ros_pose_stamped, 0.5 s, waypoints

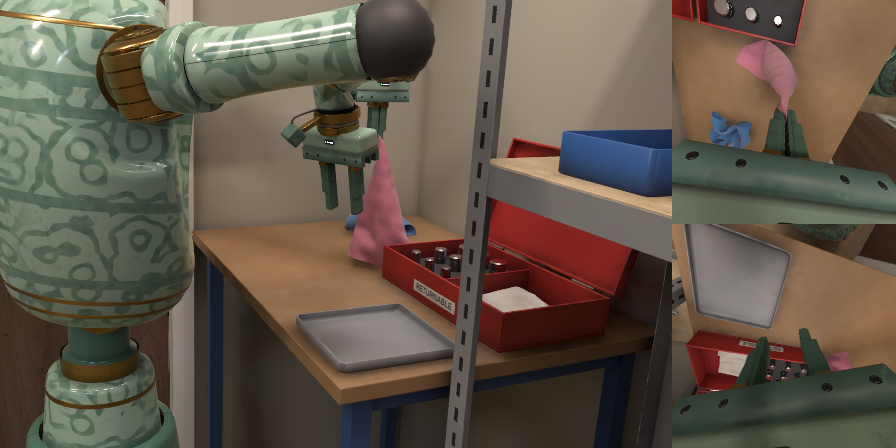R 358 -163 196, 18 10 -98, -50 87 0, 38. L 531 91 258, 0 1 -100, -100 -1 0, 2. Base. Camera -99 -1179 449, 39 89 -25, 92 -39 5
right_pose: {position: {x: 0.3576, y: -0.1631, z: 0.1958}, orientation: {x: -0.257, y: 0.961, z: 0.024, w: 0.098}}
right_gripper: {position: 0.0378}
left_pose: {position: {x: 0.5314, y: 0.0908, z: 0.2580}, orientation: {x: -0.710, y: 0.704, z: 0.003, w: 0.003}}
left_gripper: {position: 0.0019}
base: {forward: 0.0000, left: 0.0000, turn_left: 0.000}

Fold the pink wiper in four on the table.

right_pose: {position: {x: 0.3578, y: -0.1629, z: 0.1959}, orientation: {x: -0.250, y: 0.963, z: 0.024, w: 0.098}}
left_pose: {position: {x: 0.5353, y: 0.0806, z: 0.2575}, orientation: {x: -0.709, y: 0.705, z: 0.002, w: 0.003}}
left_gripper: {position: 0.0001}
base: {forward: -0.0019, left: 0.0023, turn_left: 0.016}
